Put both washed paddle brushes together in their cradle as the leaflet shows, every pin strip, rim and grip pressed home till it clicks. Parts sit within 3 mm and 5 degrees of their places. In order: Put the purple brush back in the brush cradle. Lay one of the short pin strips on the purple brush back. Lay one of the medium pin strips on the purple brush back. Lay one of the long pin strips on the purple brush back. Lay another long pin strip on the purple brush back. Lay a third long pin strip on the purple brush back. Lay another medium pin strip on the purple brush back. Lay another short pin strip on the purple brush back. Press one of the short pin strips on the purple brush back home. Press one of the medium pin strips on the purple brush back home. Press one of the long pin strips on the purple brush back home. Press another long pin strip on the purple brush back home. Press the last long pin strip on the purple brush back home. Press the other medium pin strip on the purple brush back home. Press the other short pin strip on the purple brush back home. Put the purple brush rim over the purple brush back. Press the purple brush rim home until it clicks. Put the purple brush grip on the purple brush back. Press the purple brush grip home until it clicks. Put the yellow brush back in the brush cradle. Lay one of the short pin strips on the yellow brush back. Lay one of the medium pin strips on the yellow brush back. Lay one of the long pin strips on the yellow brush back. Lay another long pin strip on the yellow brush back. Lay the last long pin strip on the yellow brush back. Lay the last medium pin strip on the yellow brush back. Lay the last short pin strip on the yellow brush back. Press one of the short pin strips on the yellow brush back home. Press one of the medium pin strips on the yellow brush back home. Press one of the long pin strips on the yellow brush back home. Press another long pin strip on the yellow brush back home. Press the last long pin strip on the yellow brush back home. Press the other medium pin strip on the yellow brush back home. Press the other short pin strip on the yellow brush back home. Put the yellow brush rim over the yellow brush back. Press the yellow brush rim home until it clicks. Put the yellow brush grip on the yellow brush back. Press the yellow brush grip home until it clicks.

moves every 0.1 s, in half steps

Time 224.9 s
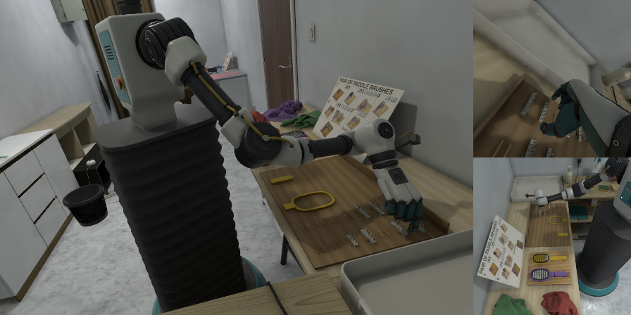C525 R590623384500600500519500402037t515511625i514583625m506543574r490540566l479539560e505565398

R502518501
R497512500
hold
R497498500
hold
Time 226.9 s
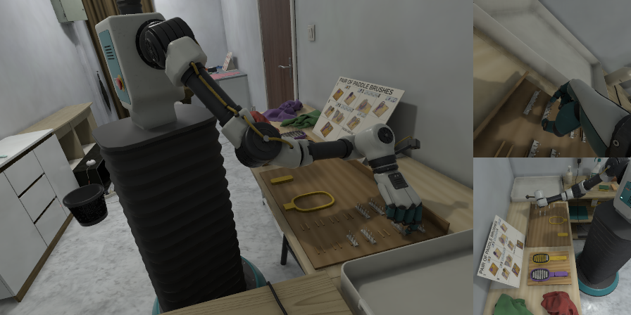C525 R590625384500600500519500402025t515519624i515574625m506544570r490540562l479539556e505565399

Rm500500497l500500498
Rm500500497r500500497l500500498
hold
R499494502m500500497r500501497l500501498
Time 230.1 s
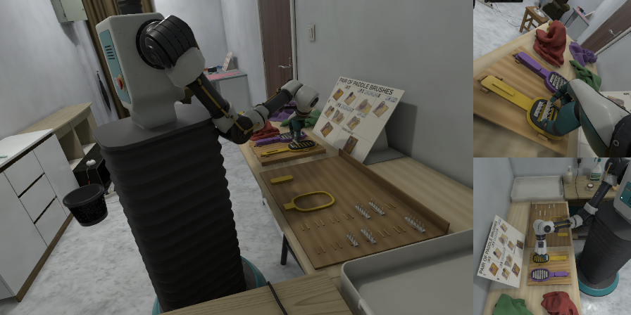C525 R550614520500600500482500598026t515519624i515574625m506545562r490542556l478542551e489573459

hold
R499500502
hold
R497498500
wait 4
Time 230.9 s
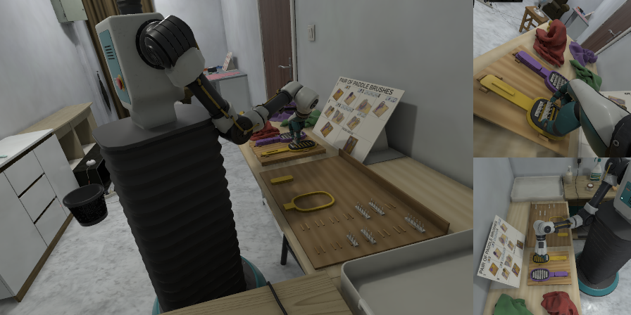C525 R550615520501600500482500598026t515519624i515574625m506545562r490542556l478542551e489573459

hold
R496502499
R496506499503498500500
R496506499
R498504499
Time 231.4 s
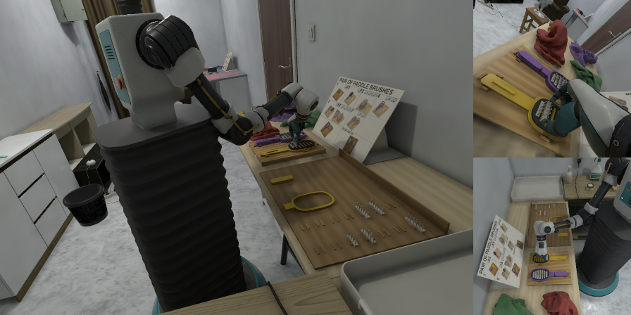C525 R550617520501600501481499598026t515519624i515574625m506545562r490542556l478542551e489573458

R497504500
R497504500
R497506500
R497506500
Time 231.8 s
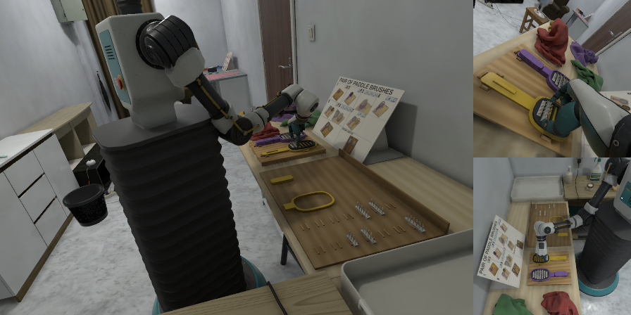C525 R550618520501600502481499598026t515519624i515574625m506545562r490542556l478542551e489573458

hold
hold
hold
R498498499t500510498i501489498r500501500
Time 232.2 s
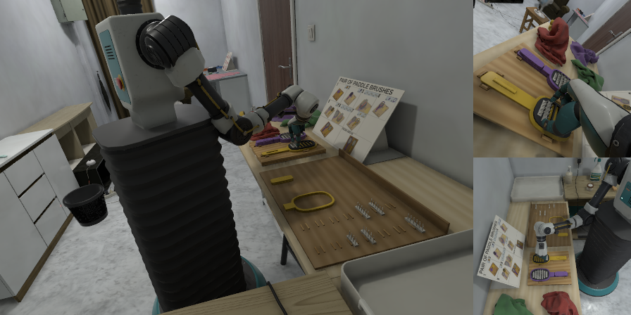C525 R550619520501600502481499598026t515519624i515574625m506545562r490542556l478542551e489573458

R497500500t500503500i500496500
Rt500499500i500501500r500499500
Rt500497500i500503500r500499500
Rt500495500i500505500
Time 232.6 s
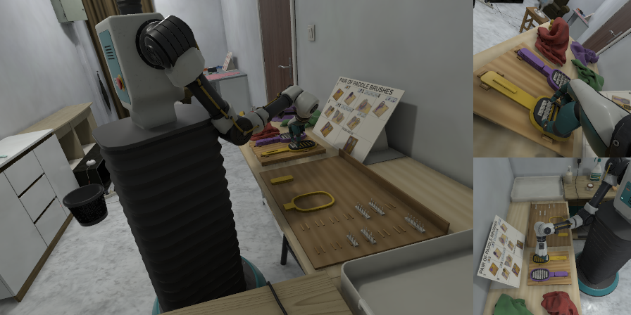C525 R550619520501600501481499598029t515517624i515577626m506545562r490542556l478542551e489573458

Rt500494500i500506500m500499505r500499504l500498504
Rt500496500i500504500m500498507l500499503
Rm500499508r500499507l501498506
R497488500m500500506l500500503
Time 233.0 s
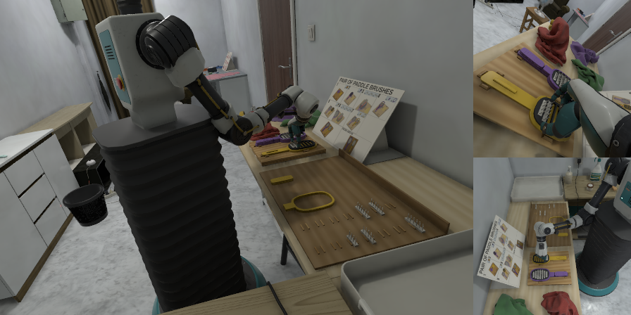C525 R550619520501600501481499598036t515512624i515582626m506544569r490541561l478540555e489573458

R497474500i500499500m500500505r500500504l500500503
R501458491500506500500l500500502
R507446476500518500500t500501500r500500502
R518452444498536499500t500496500i500505500
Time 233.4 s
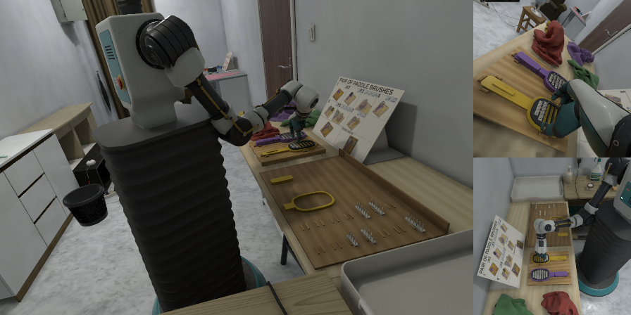C525 R551612518501600502486499599036t515512624i515581626m506544574r490540565l478540558e488574457

R532464410498560499500l500500501
R540480384500578500500
R544490372500586500500l501499501
R546496369500588500500
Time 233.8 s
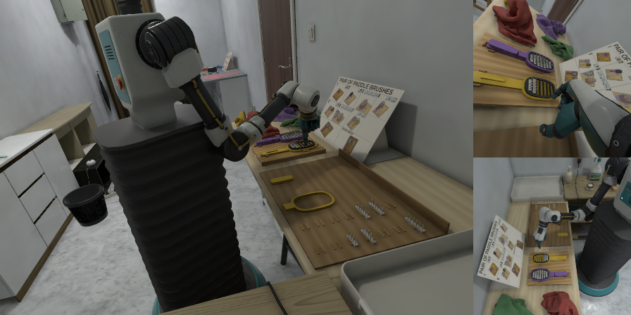C525 R559608497501600501535499594042t515508624i515586626m506544574r490540566l478540559e484580439

R549498365500592500500
R546498369500590500500
R548498367499592502500
R548498367497592500500
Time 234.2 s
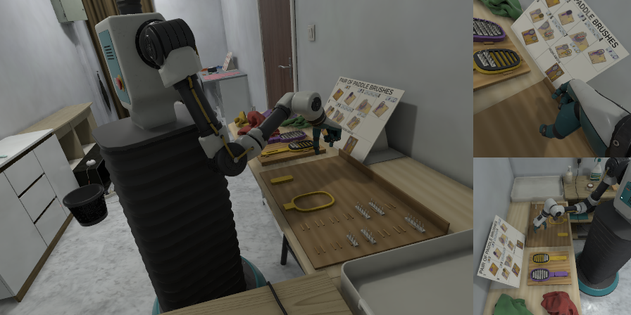C525 R569608469500600501585500553042t515507624i515586626m506544574r490540566l479539560e482581417

R550498367498592499500
R549498365498590499500
R550498364497592500500
R550498364497592500500
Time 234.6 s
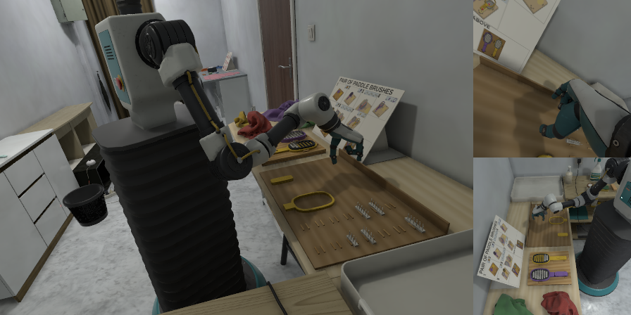C525 R579607441500600500600500492042t515507624i515586626m506544574r490540566l479539560e487576403

R550498364498594499500
R549498365500592500500
R550498364499594502500
R549500365499592502500
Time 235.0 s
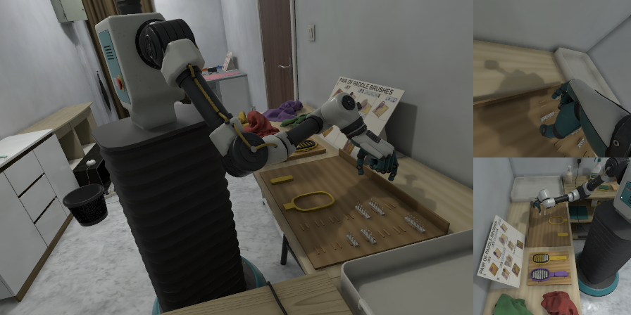C525 R590608414500600501574500433042t515507624i515586626m506544574r490540566l479539560e498569397

R546506373497588500500
R539518386497578500500
R530532409499562502500
R518542439499542502500
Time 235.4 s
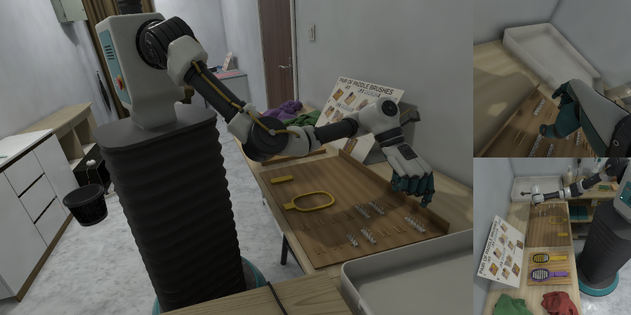C525 R599612390500600501529501404042t515508624i515586626m506544574r490540566l479539560e511562402

R506544470497524500500
R499538492
R497524500500502500500
R496512502
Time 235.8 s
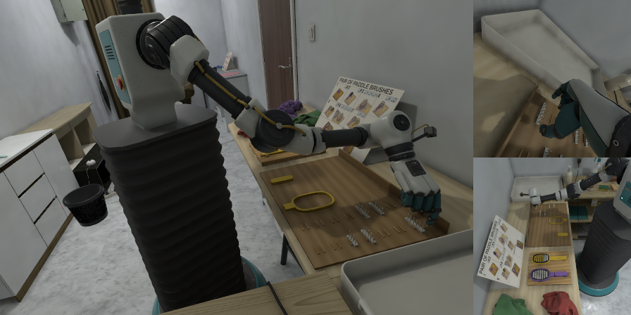C525 R601619386500600500518500402042t515508624i515586626m506544574r490540566l479539560e515561408

hold
hold
R497498500
hold
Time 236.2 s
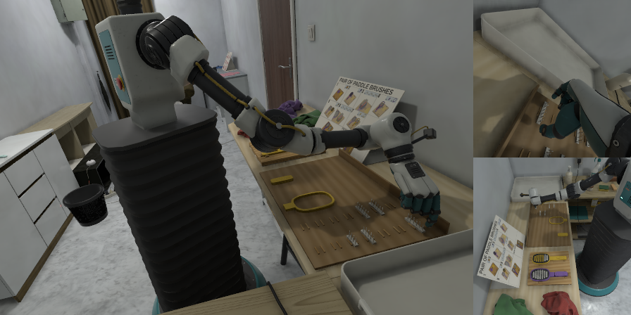C525 R601620386500600500518500402042t515508624i515586626m506544574r490540566l479539560e515561409

hold
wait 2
R499504502
R500514500
R499518502
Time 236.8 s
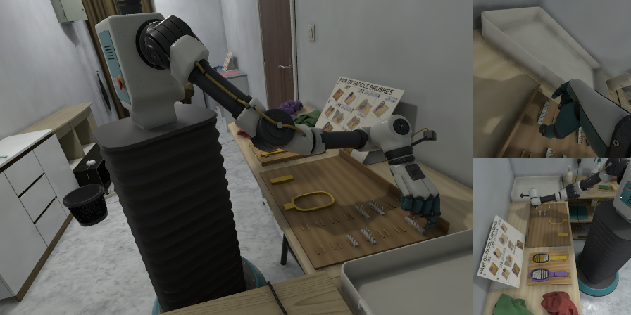C525 R601622386500600500518500402042t515508624i515586626m506544574r490540566l479539560e515561410

R499516502
R499510502498498499500
R497502500
hold
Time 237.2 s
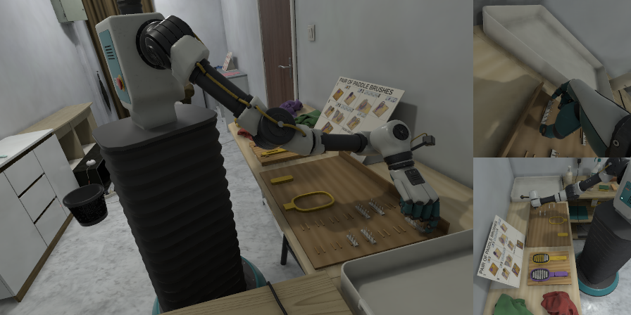C525 R601625386500600500519500402042t515508624i515586626m506544574r490540566l479539560e516561412

hold
R497496500
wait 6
R496494502
hold
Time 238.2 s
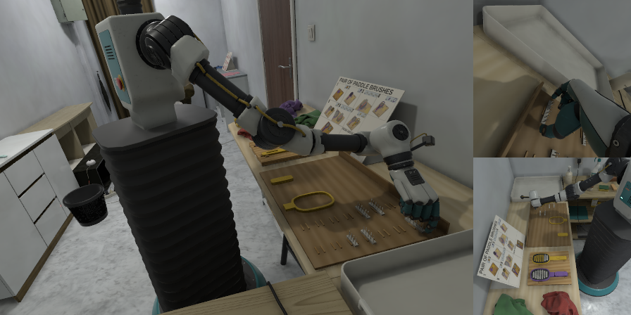C525 R601625386500600500519500402042t515508624i515586626m506544574r490540566l479539560e516561412

hold
R497496500
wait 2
R496496502t500505500i500496500
hold
Rt500505500i500496500
